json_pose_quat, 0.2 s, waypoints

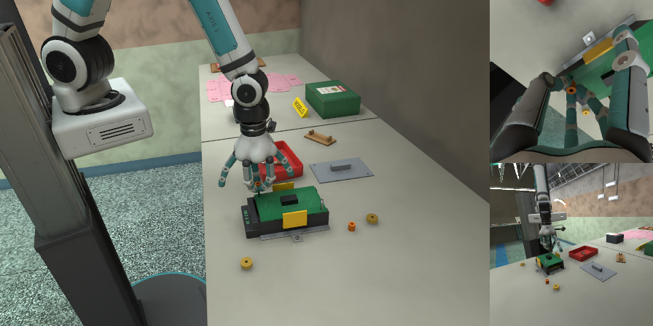R 359 -251 91, 0 0 -100, -35 -94 0, 10, tips 0 -13 145, 92 -30 144, 8 10 146, -8 11 146, -89 -29 145. Base. Camera 63 -825 555, 36 77 -52, 88 -47 -9
{"arm": {"position": [0.359, -0.251, 0.091], "rotation": [0.001, 0.984, -0.177, 0.000], "gripper": 0.010, "thumb": [0.000, -0.013, 0.145], "index": [0.092, -0.030, 0.144], "middle": [0.008, 0.010, 0.146], "ring": [-0.008, 0.011, 0.146], "little": [-0.089, -0.029, 0.145]}, "base": [0.000, 0.000, 0.000]}

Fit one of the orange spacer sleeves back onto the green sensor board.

{"arm": {"position": [0.359, -0.252, 0.086], "gripper": 0.000, "thumb": [0.000, 0.001, 0.137], "middle": [0.000, 0.000, 0.138], "ring": [0.000, 0.000, 0.139]}, "base": [0.000, 0.001, 0.000]}
